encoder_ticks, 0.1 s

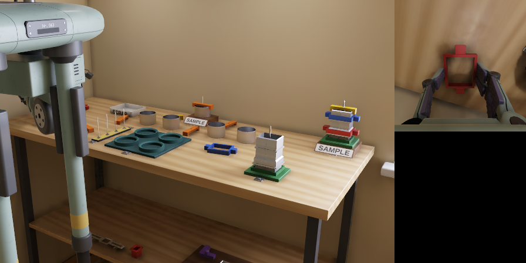R joints -64 98 85 59 85 98 81, 768 364 23, 0 0 -100, -98 -22 0, 65. Torso joints 580. Base. Camera -727 -808 483, 88 36 -30, 38 -93 1
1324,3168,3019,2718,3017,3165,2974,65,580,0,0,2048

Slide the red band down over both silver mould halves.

1324,3168,3019,2719,3017,3165,2974,57,580,0,0,2048
